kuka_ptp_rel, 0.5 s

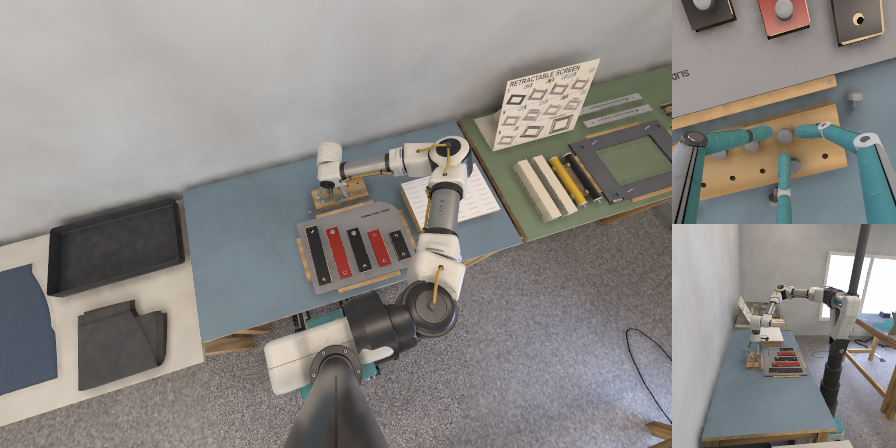R joints 88 39 -116 106 80 -65 25, 545 -165 49, 0 0 -100, 72 70 0, 30, tips 0 -21 199, 18 11 200, -19 11 199. Torso joints 493. Base. Camera 31 -25 1132, 34 -11 -93, -30 -95 0

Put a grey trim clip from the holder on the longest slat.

PTP_REL {A1 -0.90, A2 -0.63, A3 -0.76, A4 -1.30, A5 -0.55, A6 1.42, A7 -0.31}
GRIP(30.2)
